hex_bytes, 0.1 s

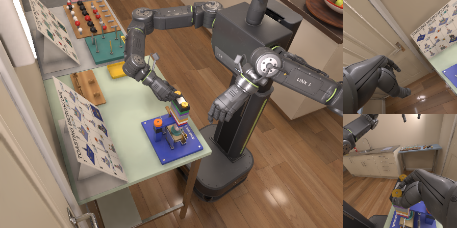R 74 802 785, 71 64 30, 38 1 -92, 11, tips 12 21 104, 14 53 106, 6 36 61, -9 34 55, -18 33 49. L 183 626 528, 0 100 0, 84 0 55, 33, tips 13 -8 105, 12 -70 105, 5 -37 62, -9 -34 56, -18 -32 50. Base. Camera 1046, 5 76 64, 100 -6 0

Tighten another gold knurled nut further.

8067FA7FF7AB80384DFFF8078147EA8077EE7E48008017EF8008007EE800800800800800800800800800984800800800800800800800800800800800800800800800800800800
